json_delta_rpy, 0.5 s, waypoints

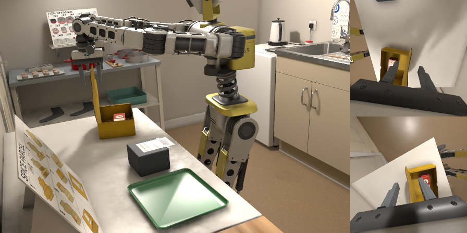R 533 -223 1105, -1 0 -100, -99 12 1, 51. L 566 55 1108, -1 0 -100, 99 -13 -1, 51. Base. Camera 612 1445 1434, -24 -91 -34, -96 28 -6

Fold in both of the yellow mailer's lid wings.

{"right": {"position": {"x": 4.6, "y": 1.9, "z": -47.7}, "rotation": {"roll": -0.2, "pitch": 0.3, "yaw": 0.5}, "grip": 0.41}, "left": {"position": {"x": 3.2, "y": 1.5, "z": -50.6}, "rotation": {"roll": 0.0, "pitch": -0.1, "yaw": 0.9}, "grip": 0.41}}
